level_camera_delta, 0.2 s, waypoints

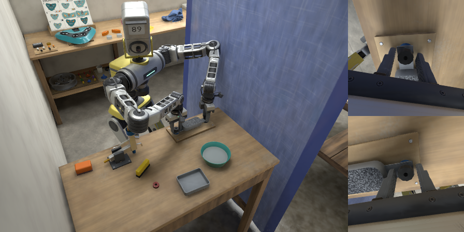R 18 932 1013, 0 100 0, -84 0 -54, 40. L 195 933 1115, 0 100 1, 23 1 -97, 41. Base. Camera 1801, 0 64 77, 100 -1 0

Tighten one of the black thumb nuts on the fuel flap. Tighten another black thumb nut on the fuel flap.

R500500500500446500500 L500500500500446500500 B500500500
